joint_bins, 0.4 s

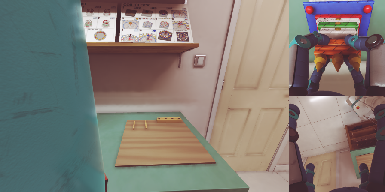R joints 15 146 8 98 -30 102 106, 273 -390 1393, 0 0 -100, 0 100 0, 126, tips 0 -73 123, 72 0 123, 0 72 123, -72 0 123. L joints 79 137 -128 79 123 -60 -46, 16 774 1024, 1 -1 -100, -97 -24 0, 37, tips 0 25 122, 24 0 122, 0 -26 122, -26 0 122. Torso joints 543. Base. Head 60 16. Camera 123 81 1185, 49 83 -27, 86 -51 0

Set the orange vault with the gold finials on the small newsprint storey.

128 128 128 128 128 128 128 255 128 128 128 128 128 128 128 128 128 128 128 128 129 127 123 130 126 135 130 46 128 128 128 128 128 128 128 128 129 128 128 128 128 128 128 128 128 128
